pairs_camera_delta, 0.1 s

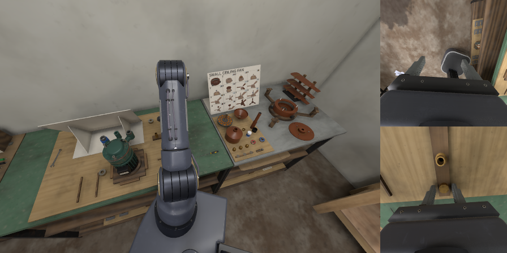R -93 32 937, 0 62 78, -28 -75 59, 40. L -545 569 146, 1 61 79, -3 -79 61, 92. Base. Head -76 52. Camera 792, 0 -62 -78

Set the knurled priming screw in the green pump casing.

R: position x=-1 y=+0 z=+0 grip=-40 | L: position x=+0 y=+0 z=+0 | base forward=+0 left=+0 turn_left=+0.0
